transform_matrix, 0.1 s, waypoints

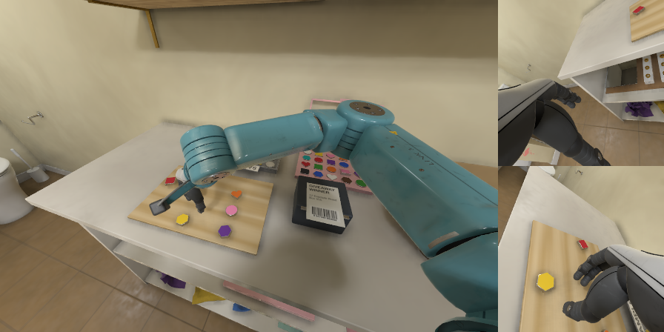R 523 -25 51, 2 0 -100, 97 23 2, 38, tips 15 20 124, 24 73 125, 6 74 125. L 418 363 83, 0 0 -100, -100 0 0, 96, tips 15 12 123, 21 -106 124, 4 -106 125. Base. Head -24 38. Camera 217 -35 380, 72 -32 -62, -41 -91 0
right matrix: -0.227 0.974 0.018 0.523 0.974 0.227 -0.003 -0.025 -0.007 0.017 -1.000 0.051; gripper: 0.038; thumb: 0.015 0.020 0.124; index: 0.024 0.073 0.125; middle: 0.006 0.074 0.125
left matrix: 0.001 -1.000 0.001 0.418 -1.000 -0.001 0.000 0.363 0.000 -0.001 -1.000 0.083; gripper: 0.096; thumb: 0.015 0.012 0.123; index: 0.021 -0.106 0.124; middle: 0.004 -0.106 0.125
base: 0.000 0.000 0.000
head: -0.421 0.665

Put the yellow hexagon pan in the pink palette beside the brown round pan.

right matrix: -0.252 0.967 0.022 0.513 0.968 0.252 0.006 0.010 0.000 0.022 -1.000 0.046; gripper: 0.039; thumb: 0.014 0.021 0.124; index: 0.024 0.074 0.125; middle: 0.006 0.074 0.126
left matrix: 0.000 -1.000 0.000 0.418 -1.000 0.000 0.000 0.363 0.000 0.000 -1.000 0.083
base: 0.000 -0.001 0.000
head: -0.418 0.663
